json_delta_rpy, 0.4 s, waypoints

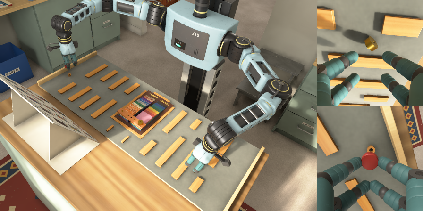R 486 -450 81, 0 0 -100, -39 -92 0, 19, tips 18 -18 131, 19 17 131, -19 6 127, -19 -6 127. L 542 343 66, 2 -24 -97, 100 9 0, 32, tips 19 24 131, 19 -24 131, -19 -24 131, -19 24 131. Base. Camera 1045 509 862, -58 -40 -71, -62 78 6

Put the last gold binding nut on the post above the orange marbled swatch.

{"right": {"position": {"x": 8.0, "y": -0.6, "z": -4.6}, "rotation": {"roll": 0.1, "pitch": 0.1, "yaw": 38.6}, "grip": 0.28, "thumb": {"thumb_x": 0.0, "thumb_y": -7.2, "thumb_z": 0.1}, "index": {"index_x": 0.0, "index_y": 7.6, "index_z": 0.2}, "middle": {"middle_x": 0.0, "middle_y": 9.6, "middle_z": 1.1}, "ring": {"ring_x": 0.0, "ring_y": -9.6, "ring_z": 1.1}}, "left": {"rotation": {"roll": 0.0, "pitch": 0.0, "yaw": 0.1}, "thumb": {"thumb_x": 0.0, "thumb_y": 0.2, "thumb_z": 0.0}, "index": {"index_x": 0.0, "index_y": -0.1, "index_z": -0.1}, "middle": {"middle_x": 0.0, "middle_y": -0.1, "middle_z": -0.1}, "ring": {"ring_x": 0.0, "ring_y": 0.1, "ring_z": -0.1}}}
